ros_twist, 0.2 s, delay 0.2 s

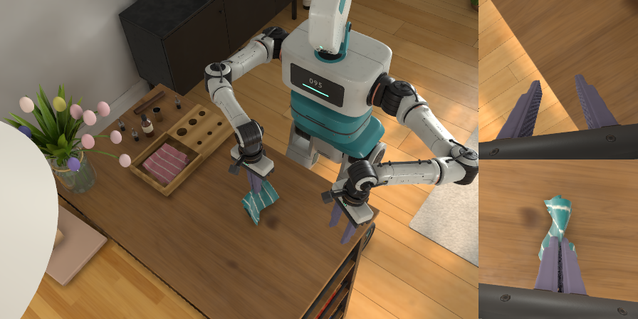R 508 26 1069, 1 2 -100, -5 -100 -2, 3. L 480 312 1063, 15 -8 -98, -43 -90 0, 51. Base. Camera 1119 608 2344, -42 -44 -80, -63 77 -9

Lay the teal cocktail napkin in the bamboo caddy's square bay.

right_twist: {linear: {x: 0.061, y: -0.213, z: 0.041}, angular: {x: 0.10, y: 0.00, z: 0.00}}
right_gripper: {position: 0.000}
left_twist: {linear: {x: 0.000, y: 0.000, z: 0.000}, angular: {x: 0.00, y: 0.00, z: 0.00}}
left_gripper: {position: 0.051}
cmd_vel: {linear: {x: 0.000, y: 0.000}, angular: {z: 0.00}}
